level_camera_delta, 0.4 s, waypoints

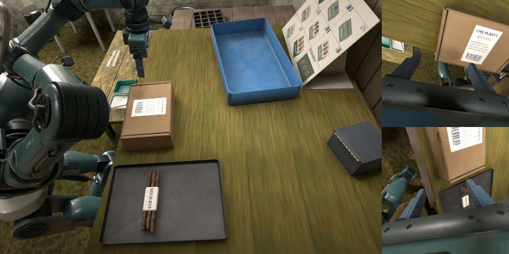R -318 491 454, 46 89 1, 89 -46 2, 83. L -198 471 649, -13 99 0, 3 0 -100, 94. Base. Camera 1515, -6 78 62, 100 8 0

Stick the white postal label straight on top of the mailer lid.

R498489485499500500527 L503492516501500500516 B500500500
